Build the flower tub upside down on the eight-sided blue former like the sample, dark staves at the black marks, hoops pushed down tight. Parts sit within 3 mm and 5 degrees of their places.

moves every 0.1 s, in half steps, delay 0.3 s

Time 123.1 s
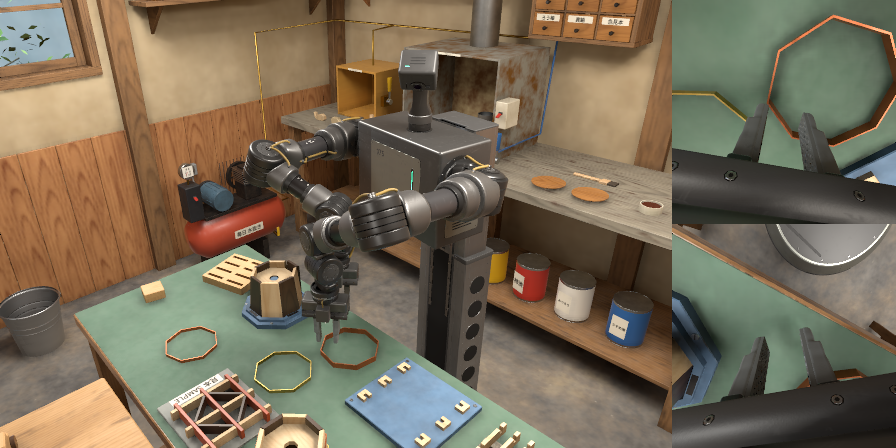C527 R496723559500600500599500489032e450624585 L489717518500600500598500482032e519614476

R488486459500458500500 L591456448500426500500e591470444
R490498459500458500500 L616494433501406498500e604498430
R490506459500458500500 L616512433501404498500
R489514460500460500500 L584556451500428500500
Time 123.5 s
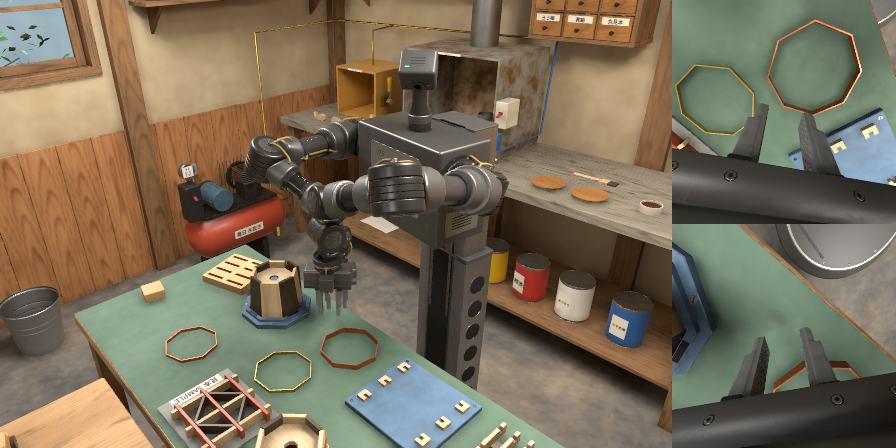C527 R495720554500600500600500509032e451621584 L493696516499600500600501495032e529598474

R488514462500462500500 L548596476500458500500
R488514469500468500500 L516622493
R490512478500476500500e515498488 L503620499e468594494
R493510484500482500500 L500596500498500499500
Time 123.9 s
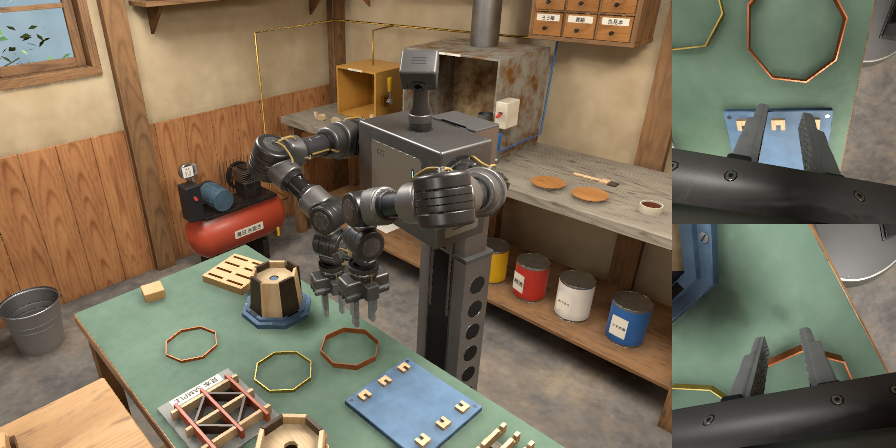C527 R493721545500600500592500538032e455621581 L514700503499600500585501553032e546605460

R497508486499484502500 L501566498
R499504490 L502532501
R499502497500494500500
R498500499
